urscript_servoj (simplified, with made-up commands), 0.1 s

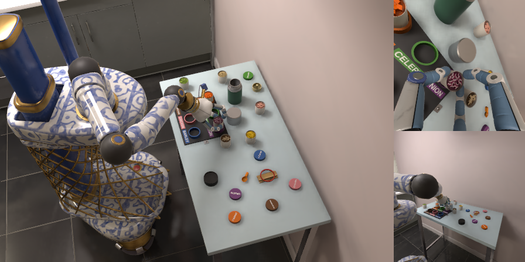R joints 64 90 71 136 38 -57 -50, 510 62 800, 60 23 -76, 66 -68 31, 33, tips 0 -28 146, 14 8 142, -24 16 146. Torso joints 525. Camera 634 -973 2139, -12 58 -80, 99 13 -6
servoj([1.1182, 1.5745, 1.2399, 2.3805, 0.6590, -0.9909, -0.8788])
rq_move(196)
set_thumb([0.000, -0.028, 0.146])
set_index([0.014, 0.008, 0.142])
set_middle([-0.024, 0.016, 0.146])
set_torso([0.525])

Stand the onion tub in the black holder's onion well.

servoj([1.1160, 1.5868, 1.2212, 2.3731, 0.6357, -0.9869, -0.8747])
rq_move(223)
set_thumb([0.000, -0.020, 0.143])
set_middle([-0.016, 0.003, 0.142])
